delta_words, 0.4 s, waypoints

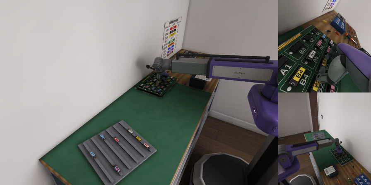R 174 633 1096, -4 100 0, 55 3 84, 11, tips 18 25 104, 18 69 105, 7 33 70, -8 29 64, -17 31 57. Base. Camera 654, 1 55 83, 100 -2 0

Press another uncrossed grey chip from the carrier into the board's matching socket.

R right 1 down 14 near 1 tipaway 0 close 11t501514494i502485493m500500500r500500499l501500500 B500500500
